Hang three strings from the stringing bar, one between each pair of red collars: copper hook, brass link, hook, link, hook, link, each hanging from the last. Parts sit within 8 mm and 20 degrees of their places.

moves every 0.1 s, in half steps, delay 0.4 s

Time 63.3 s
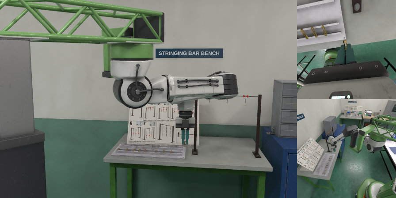C508 R547607611500600498599499488008e574528533

R539476477538500496500
R539476481538500496500
R540476483540500495500
R542476485540500495500
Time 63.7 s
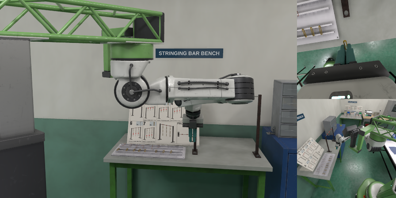C508 R555601604504596526599499487008e580530508

R542476487540500495500
R545476491540502495500
R547476490540502495500
R549476492539500493500
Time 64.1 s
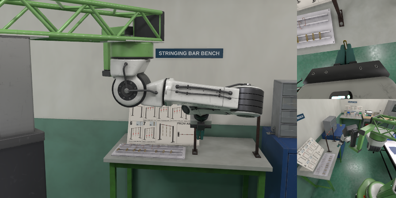C508 R563596600507585552599500487008e579537486

R550474496539500493500
R553474499540502495500
R559472502540502495500
R568468509538500496500
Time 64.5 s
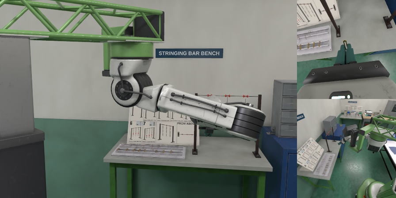C508 R573591597510566574599500486008e572550469

R580464517534500496500
R588464530524500498500
R590464544
R589464558
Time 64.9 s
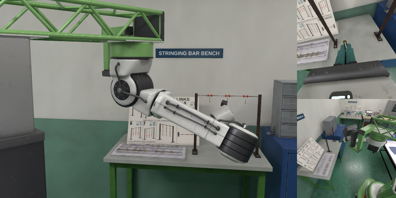C508 R584586597513542590599500486008e563563460

R584468569
R576474577500502498500
R564480579
R551484577500502500500
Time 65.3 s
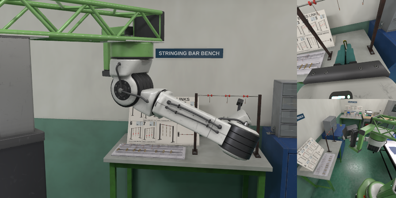C508 R602578603513526596599501486008e568558466

R540488568
R528494556
R517498544
R509498529
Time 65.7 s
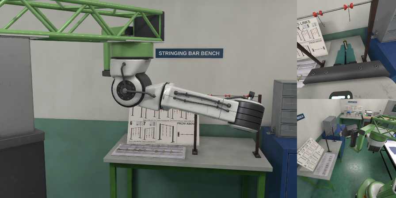C508 R618573618513526596599500486008e577544484

hold
hold
hold
hold
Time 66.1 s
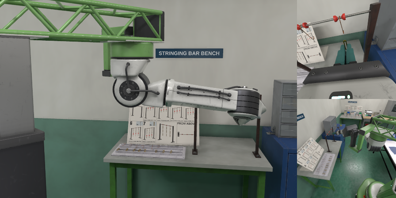C508 R625571631514526596599500486008e579538499

R500494514
R500488526
R500484524
R502482512
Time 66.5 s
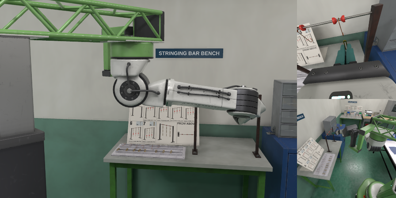C508 R625571632514526596599500485008e579538501

R501480506
R498480502
R499486494
R498490490
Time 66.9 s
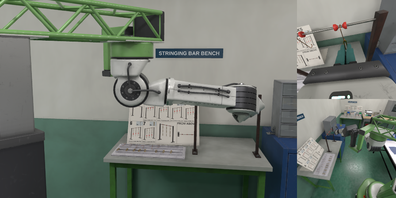C508 R626568636514526596599500485008e579537505

R498496490
R498500490
R499506492
R499510496
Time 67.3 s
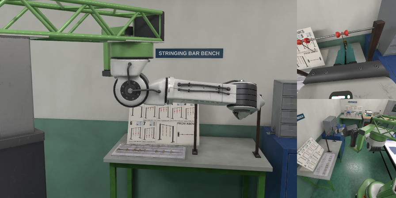C508 R625565636514526596599500485008e580534505

R500510498
R500508500
hold
hold
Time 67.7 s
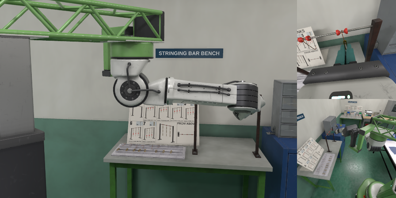C508 R625566634514526596599500486008e580534503

hold
hold
hold
R500500500500500500511
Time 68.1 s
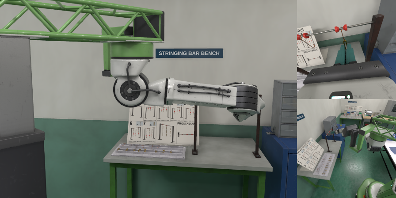C508 R625567634514526596599500485008e580536503

hold
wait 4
R496498490
R494496475
R487498458498502500500
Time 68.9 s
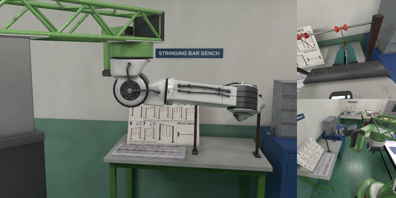C508 R625567634514526596599500485016e580536503

R477500445496504501500
R463506433488506502500
R449510423480512503500e488518417
R439512423473516507500e485514421
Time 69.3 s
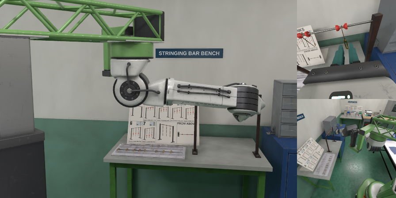C508 R625567632514526596599500485019e580536500

R433516428469518509500e488498437
R431520438467518510500
R430524447465518512500
R430526457464518514500
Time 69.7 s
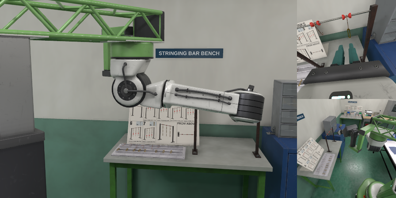C508 R617568619519534592598500480019e578540484

R429526463464516514500
R426528472464514514500
R425528478464512516500
R424530484463508518500
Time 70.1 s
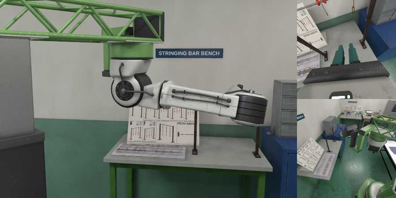C508 R603572605527555579594501467019e576538474

R425532488463506518500
R424532494463502518500
R423532501464500518500
R424532507464496516500
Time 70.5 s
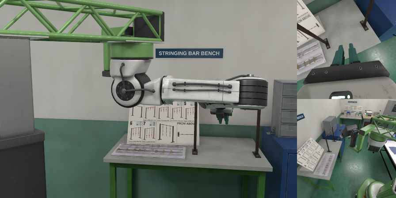C508 R588578599528575560590501457019e578526478

R427534510464494516500
R427536514464490516500
R426538518464488516500
R427538524464486514500
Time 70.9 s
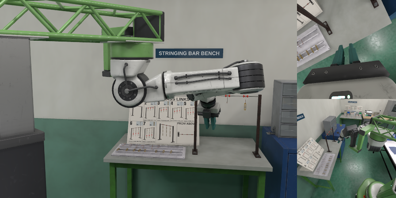C508 R572585597518591537589501454019e579516493

R428540530465484512500
R429546538465482512500
R431550546467482510500
R434554552469484509500e445538623
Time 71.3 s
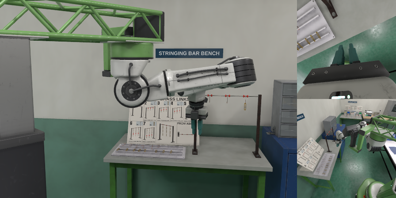C508 R557592600505599513592500460019e578514513

R440554557473486507500
R451552557482490503500
R461548549492494501500
R476542538
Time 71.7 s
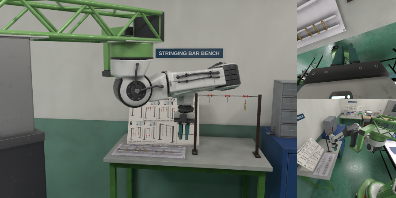C508 R542602608497599488596500472019e572520537

R488534528
R495522517
hold
hold
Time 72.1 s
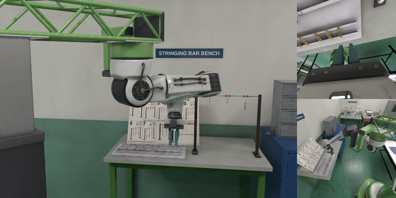C508 R531613620495596474598500479019e560530557

hold
hold
hold
hold
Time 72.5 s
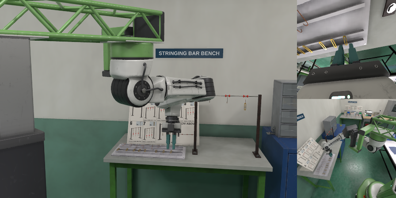C508 R529619624495596474598500480019e556534561

hold
R500506500
R500512502
R500514502e496504503
R500512502e496500503
R500512500
R500510500
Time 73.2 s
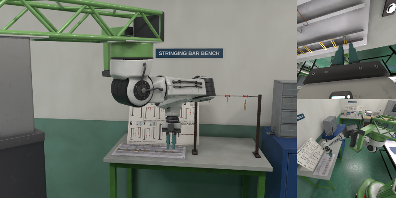C508 R529619624495596474598500479019e556534561

R500508500
R500506500
hold
hold
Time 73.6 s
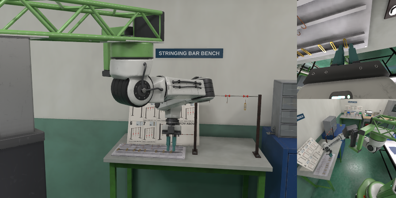C508 R529622624495596474598500479019e556535562

R500498500502500500482
hold
hold
hold
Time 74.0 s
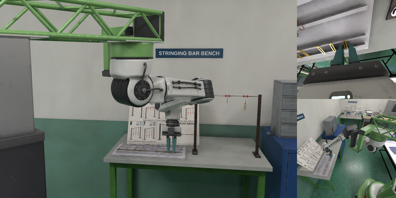C508 R529623624495596474598500479019e555536562

hold
hold
hold
hold
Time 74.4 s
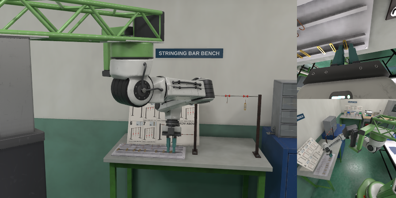C508 R530623624495597475598500479019e556536562

R500498498
R500486498
R502472498
R509458492504502499500
R518448485508504499500e531460466
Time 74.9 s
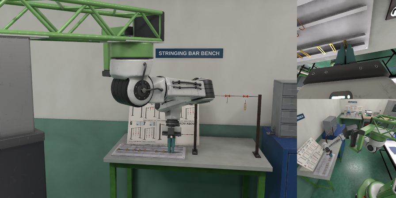C508 R530623624495597475598500479008e556536562

R531440479516510497500e546450446
R540442471523514494500
R548448470529516493500
R548452472531516491500
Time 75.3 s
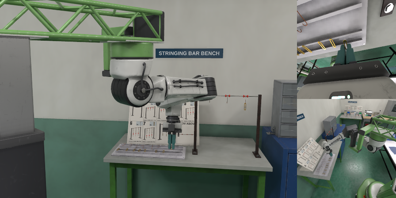C508 R531617623495597477598500479008e558533560

R549456476531516491500
R549460478533516489500e534472413
R552464481533514489500e529478416
R550466486534512486500
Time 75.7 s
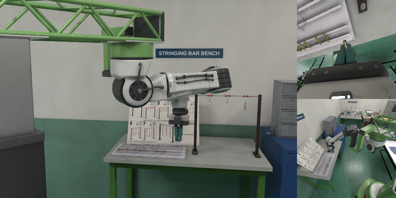C508 R539605617498600495595500469008e568523545

R551466488534510484500
R551468490534508484500
R553468491534506484500
R554468495534502484500
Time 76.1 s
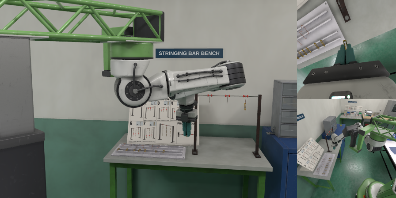C508 R550597613508598518591501459008e576518527

R552468497534498482500
R553470499534496482500
R553470503534492484500
R554470505534490484500
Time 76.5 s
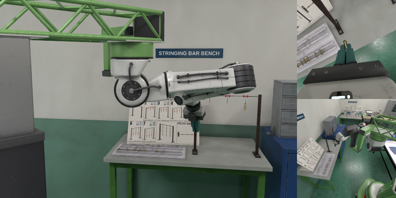C508 R561590611520589541589501454008e579519510

R554472509534488484500
R555474513534486486500
R556474519535484488500
R555474525535482488500
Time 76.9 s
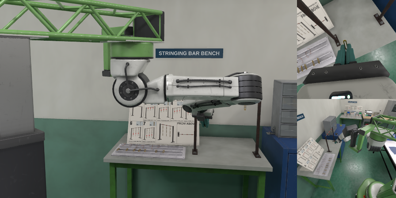C508 R572583611528574562591501458008e580527496

R556474531533482489500
R557474537533482490500
R557476547531482493500
R554480554527482493500
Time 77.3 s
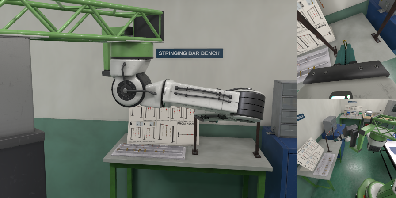C508 R584578614527553580595501468008e578539484

R544484556519488495500
R533488553510494498500
R520492547
R512496535
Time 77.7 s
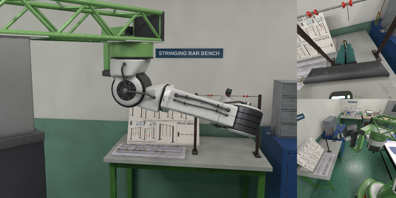C508 R596573623518533593598500481008e576550483

R505498517
R503498506
hold
hold
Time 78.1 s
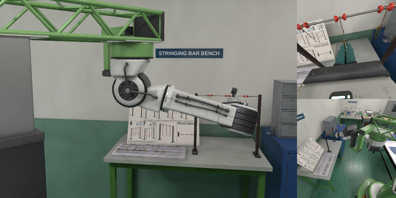C508 R602571634514526596599500486008e577552494

hold
R498494514
R501490528502500500500
R500486526
R500484514
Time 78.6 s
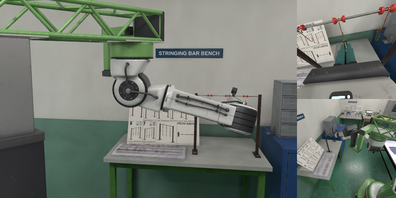C508 R603571635514526595599500486008e577551496

R501478506
R500478500
R499484494
R501492492
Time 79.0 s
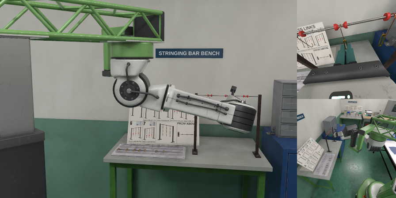C508 R603569640514525596599500486008e577551500

R500498490
R498500490
R497506492
R497510496
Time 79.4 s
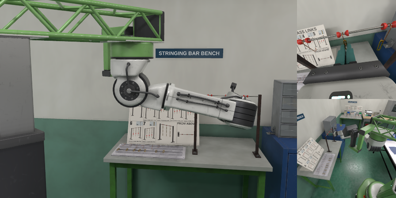C508 R603565639514525596599500485008e578548500

R500510498
R500508500
R500506500
hold
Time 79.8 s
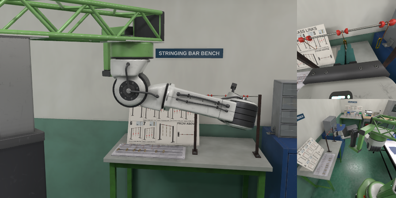C508 R603566638514525596599500486008e578548498

hold
R500498500500500500511
hold
hold
